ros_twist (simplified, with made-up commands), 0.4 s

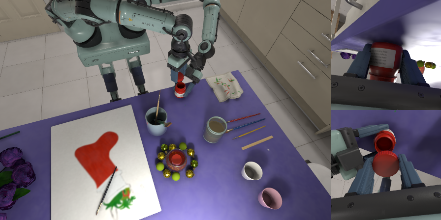R 346 235 121, 0 0 -100, 55 -83 -1, 46. L 360 247 21, 44 -69 -58, 84 53 0, 52. Camera 826 25 690, -49 16 -85, 31 95 0

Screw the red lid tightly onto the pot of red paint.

right_twist: {linear: {x: 0.035, y: 0.024, z: -0.079}, angular: {x: 0.00, y: 0.00, z: 0.00}}
right_gripper: {position: 0.036}
left_twist: {linear: {x: 0.000, y: 0.000, z: 0.000}, angular: {x: 0.00, y: 0.00, z: 0.00}}
left_gripper: {position: 0.042}
